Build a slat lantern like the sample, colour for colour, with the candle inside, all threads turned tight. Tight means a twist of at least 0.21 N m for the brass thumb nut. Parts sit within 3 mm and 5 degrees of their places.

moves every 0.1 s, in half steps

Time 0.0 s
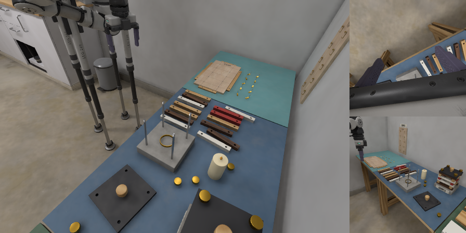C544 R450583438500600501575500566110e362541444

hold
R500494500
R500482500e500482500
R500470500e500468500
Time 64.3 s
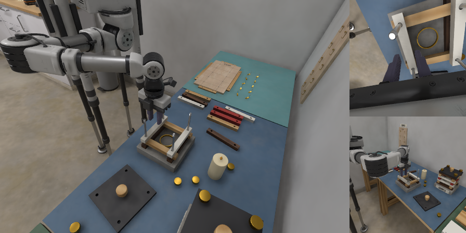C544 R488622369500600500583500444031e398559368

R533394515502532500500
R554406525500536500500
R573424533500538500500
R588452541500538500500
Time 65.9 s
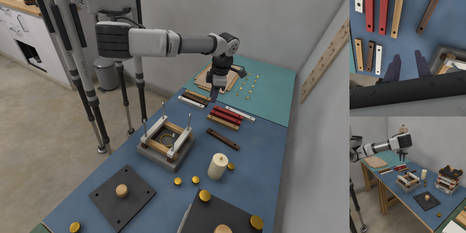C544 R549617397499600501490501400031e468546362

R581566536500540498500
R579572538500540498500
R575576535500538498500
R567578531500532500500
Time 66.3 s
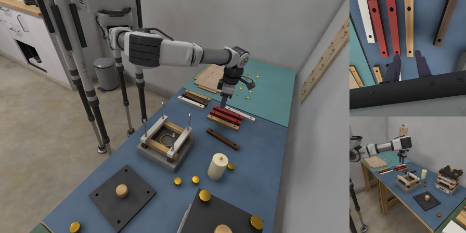C544 R565632405499600501464501407031e486553368

R554574523500526500500
R536562518500520498500
R521548510500514498500
R510526505
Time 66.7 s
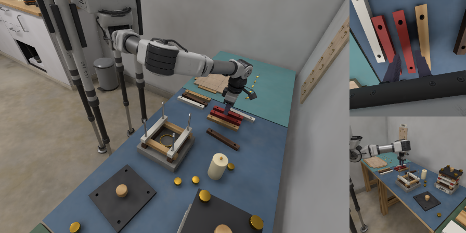C544 R573645409499600501450500413031e495561372

R502510500
hold
hold
hold
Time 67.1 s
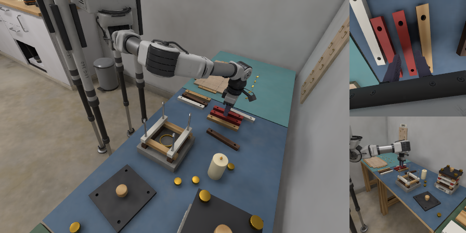C544 R574646409500600501450501414031e495561372

R502518498500502500500
R504536498
R502546500
R502540502
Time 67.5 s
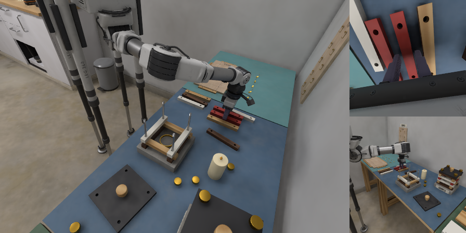C544 R574652409499600501449501414031e496565372

R500524500
hold
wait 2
R500500500500500500482
hold
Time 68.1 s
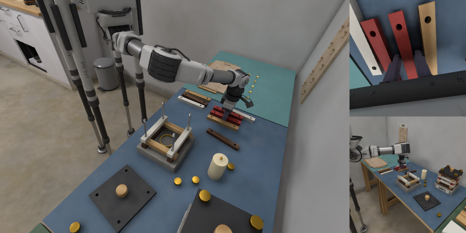C544 R574655409500600501449500414031e497566373

hold
hold
hold
hold
R500486500
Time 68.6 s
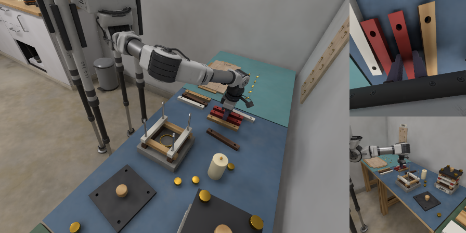C544 R574655409500600501449500414021e497566373

R498464498
R487438493
R469418485
R450410475
